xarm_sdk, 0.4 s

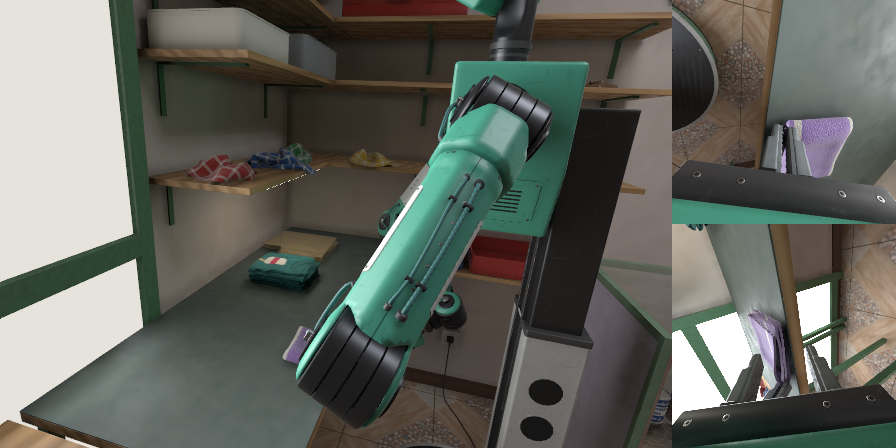R 269 22 840, 87 18 -46, -47 -2 -88, 52. L 336 146 827, 44 -14 -89, 90 4 44, 6. Base. Camera 124 867 1387, 28 -92 -28, -95 -31 5
right.set_servo_cartesian([269.4, 21.6, 839.9, -117.5, 4.0, -80.2])
right.set_gripper_position(402)
left.set_servo_cartesian([336.4, 146.4, 827.3, 153.8, 8.2, 88.3])
left.set_gripper_position(46)
base.move(0.0, 0.0, 0.0)

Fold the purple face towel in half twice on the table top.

right.set_servo_cartesian([269.5, 21.5, 839.8, -117.5, 4.0, -80.2])
left.set_servo_cartesian([332.8, 149.6, 827.3, 153.9, 8.1, 88.3])
left.set_gripper_position(39)
base.move(0.0, 0.1, 0.0)
